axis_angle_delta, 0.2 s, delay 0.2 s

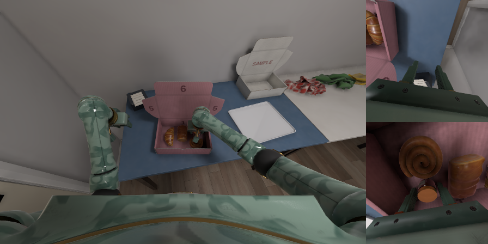R 477 -80 27, 21 0 -98, 1 100 0, 52. L 431 281 165, 34 1 -94, -3 100 0, 44. Base. Head 0 55. Camera 111 0 653, 57 0 -82, 0 -100 0

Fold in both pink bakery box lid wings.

right position: 0.0 -0.1 5.3
left position: 0.4 -0.6 2.6; rotation: -0.21 -0.22 -0.95 12.9
base: 0.0 0.0 0.0
head: -0.1 0.0
